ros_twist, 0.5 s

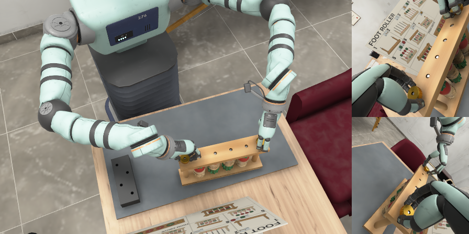R 622 -49 168, 0 1 -100, 23 97 1, 20, tips 14 23 104, 18 54 105, 3 56 105. L 679 176 167, 0 0 -100, -81 59 -1, 25, tips 15 -21 104, 18 -59 106, 3 -58 105. Camera 990 -202 1077, -47 18 -86, 43 90 -5

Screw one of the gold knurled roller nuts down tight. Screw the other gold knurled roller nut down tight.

right_twist: {linear: {x: 0.000, y: 0.001, z: 0.000}, angular: {x: 0.00, y: 0.00, z: 0.00}}
right_gripper: {position: 0.005}
right_thumb: {thumb_x: -0.002, thumb_y: -0.016, thumb_z: 0.009}
right_index: {index_x: 0.000, index_y: 0.007, index_z: 0.003}
right_middle: {middle_x: 0.001, middle_y: 0.003, middle_z: 0.001}
left_twist: {linear: {x: 0.000, y: 0.000, z: -0.001}, angular: {x: 0.01, y: 0.02, z: 0.31}}
left_gripper: {position: 0.030}
left_thumb: {thumb_x: -0.001, thumb_y: 0.005, thumb_z: 0.000}
left_index: {index_x: 0.000, index_y: -0.005, index_z: 0.000}
left_middle: {middle_x: 0.002, middle_y: -0.005, middle_z: 0.001}
